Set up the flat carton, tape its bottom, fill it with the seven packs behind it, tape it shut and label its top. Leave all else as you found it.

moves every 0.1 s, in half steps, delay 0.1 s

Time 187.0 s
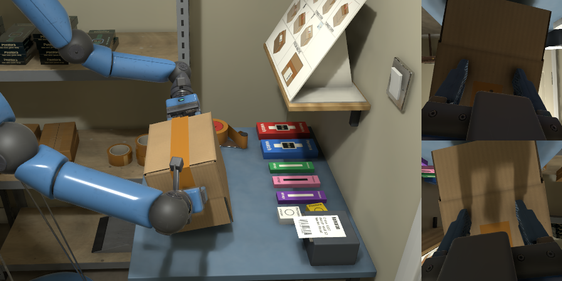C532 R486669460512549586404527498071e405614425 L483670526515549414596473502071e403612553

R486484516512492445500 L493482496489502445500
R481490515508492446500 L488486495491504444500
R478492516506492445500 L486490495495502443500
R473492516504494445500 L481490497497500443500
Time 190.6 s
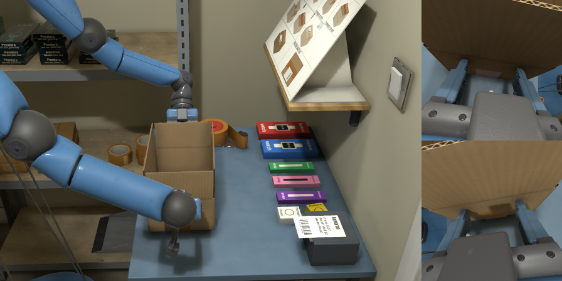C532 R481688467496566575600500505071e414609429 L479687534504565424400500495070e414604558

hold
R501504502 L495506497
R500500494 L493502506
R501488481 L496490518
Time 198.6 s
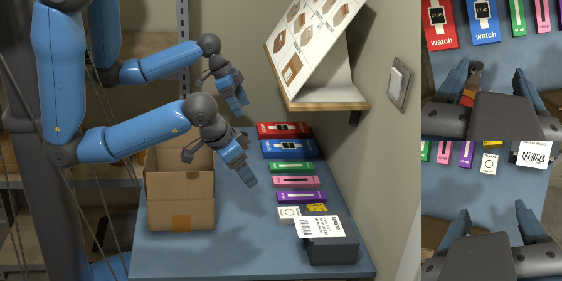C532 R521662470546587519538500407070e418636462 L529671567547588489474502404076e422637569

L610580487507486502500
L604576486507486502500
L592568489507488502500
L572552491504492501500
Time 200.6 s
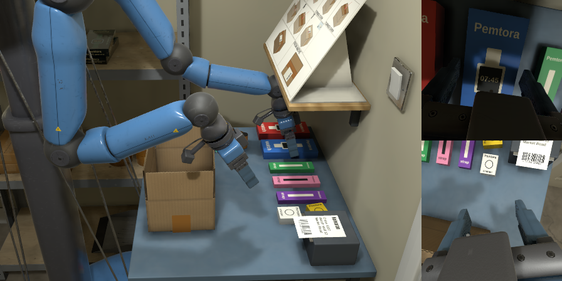C532 R522662470546587519538500407070e418636462 L570704566528596501503500400094e474626568

L501510502
L498500501501500502500
hold
hold
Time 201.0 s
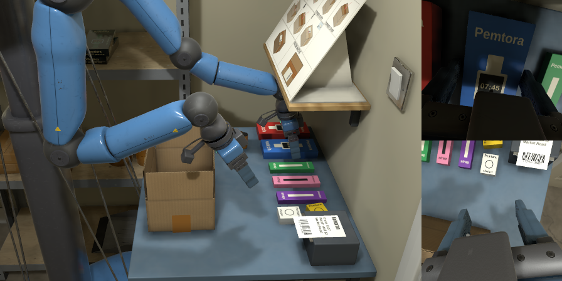C532 R521662470546587519538500407070e418636462 L570706567524597501504500400094e481621568

L500502500500500500460
L500500500500500500460
L500500500500500500460
hold
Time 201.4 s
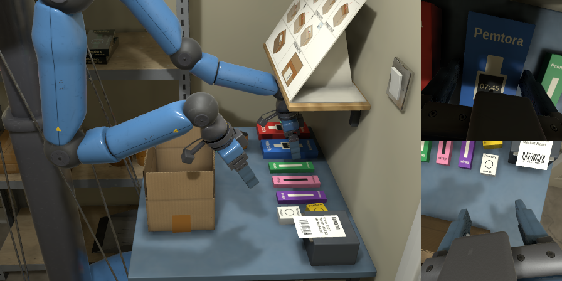C532 R522662470546587519538500407070e418636462 L570706567524597501504500400094e481621568

hold
hold
L500498500500500500460
L500500500500500500490
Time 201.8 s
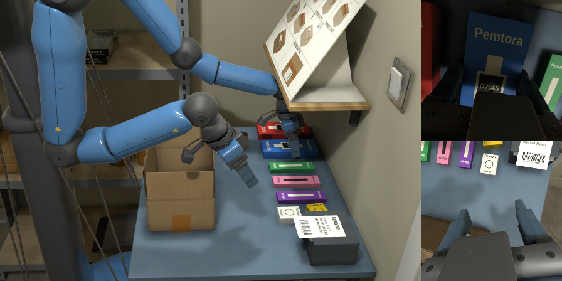C532 R522662470546587519538500407070e418636462 L570706567524597501504500400078e481621568

L500500500500500500490
L498498501500500500490
hold
hold
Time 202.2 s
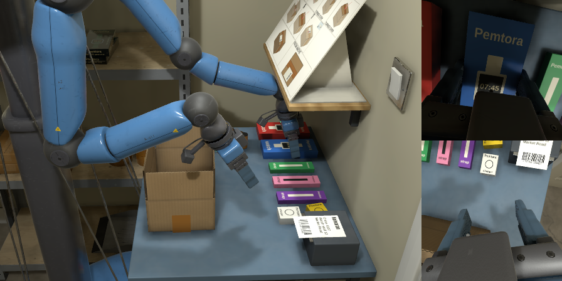C532 R522662470546587519538500407070e418636462 L570706567524597501504500400078e481621568

hold
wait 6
L496490499501500496500
L489478497501502489500
L479470483502512483500
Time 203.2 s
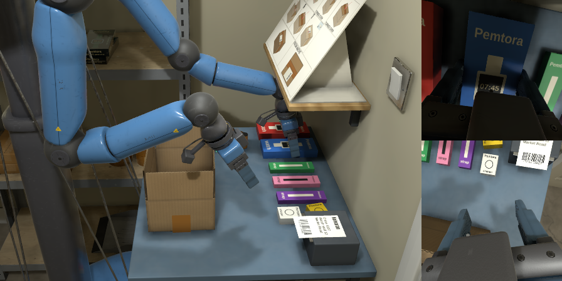C532 R522662470546587519538500407070e418636462 L570705567526596501503500400078e479623568

L472464466504522476500
L466454451507530473500
L463442442508536475500
L459430439509540481500
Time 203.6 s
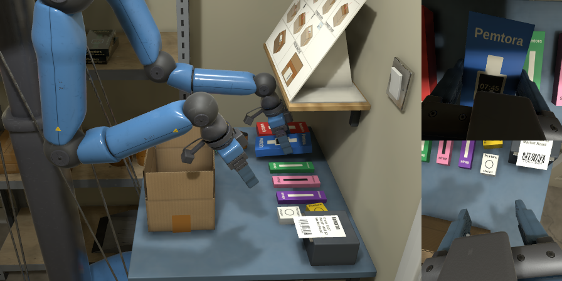C532 R522662470546587519538500407070e418637462 L563695558543590498485505401078e461632567

L452418438509540489500
L446410438509542495500
L438408438510542499500
L432406440513542503500
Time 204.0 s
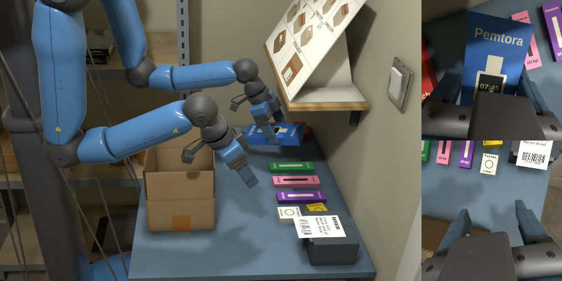C532 R522662470546587519538500407070e418636462 L552677545548587490456514411078e447636566

L426406441512542505500
L421410438512542505500
L417416438510542506500
L408428436510542508500
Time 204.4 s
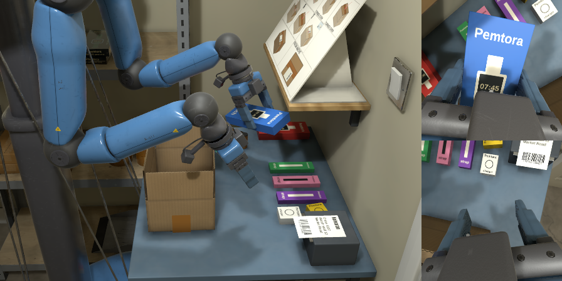C532 R522662470546587519538500407070e418636462 L535657532542589485431521431078e442637565

L401442434508540508500
L394464429506538507500
L386484425504536507500
L385504426504534507500
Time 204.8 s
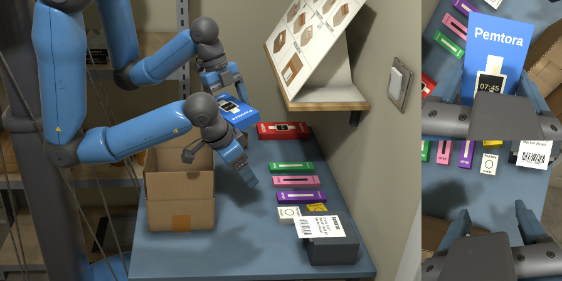C532 R522662470546587519538500407070e418636462 L512646517533592479413521455078e438637564

L389520428503534510500
L401540434504534514500
L416560442505530517500
L439588452505526519500
